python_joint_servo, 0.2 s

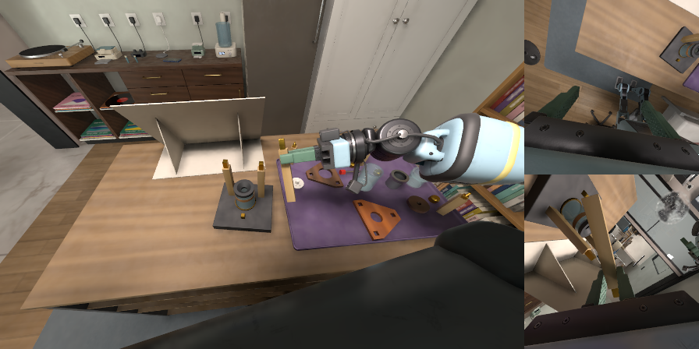R joints 104 74 -84 127 -45 21 -26, 460 -147 226, 32 91 -28, -76 42 49, 19. L joints 156 64 -82 121 -52 115 -113, 329 300 383, 0 0 -100, 0 -100 0, 110. Torso joints 384. Base. Camera 197 -20 503, 62 -17 -76, -26 -97 0
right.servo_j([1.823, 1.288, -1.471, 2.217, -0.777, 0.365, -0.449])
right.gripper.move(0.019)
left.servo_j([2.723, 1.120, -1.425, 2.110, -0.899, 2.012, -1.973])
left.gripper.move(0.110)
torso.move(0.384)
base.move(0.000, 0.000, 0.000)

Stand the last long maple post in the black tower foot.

right.servo_j([1.759, 1.225, -1.439, 2.249, -0.813, 0.257, -0.573])
right.gripper.move(0.000)
left.servo_j([2.722, 1.121, -1.425, 2.110, -0.900, 2.012, -1.974])
